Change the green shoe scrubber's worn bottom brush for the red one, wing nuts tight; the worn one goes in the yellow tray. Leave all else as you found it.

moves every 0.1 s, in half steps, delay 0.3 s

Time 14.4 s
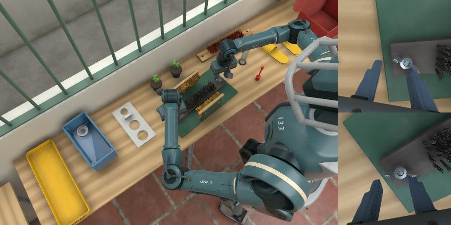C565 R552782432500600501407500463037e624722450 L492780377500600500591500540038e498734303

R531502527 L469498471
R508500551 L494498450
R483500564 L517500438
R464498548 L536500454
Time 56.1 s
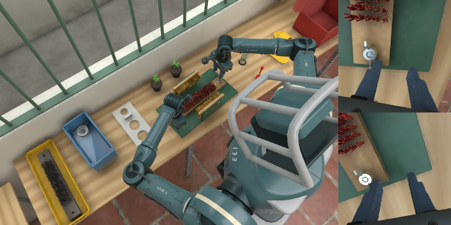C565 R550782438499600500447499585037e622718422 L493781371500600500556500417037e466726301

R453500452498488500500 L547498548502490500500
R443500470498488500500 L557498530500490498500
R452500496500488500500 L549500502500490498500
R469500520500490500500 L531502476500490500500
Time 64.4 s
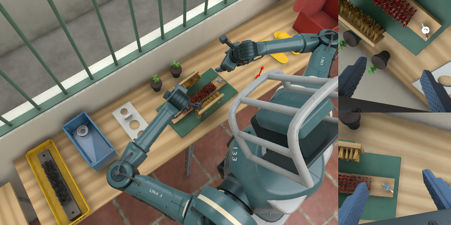C565 R548747431473587542551476582080e637705419 L492745385487587548451536421079e458708296

hold
hold
hold
hold
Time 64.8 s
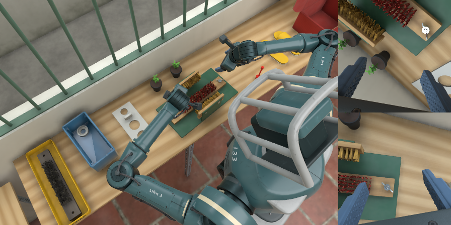C565 R548747431473587542551476582080e637705419 L492745385487587548451536421079e458708296

done
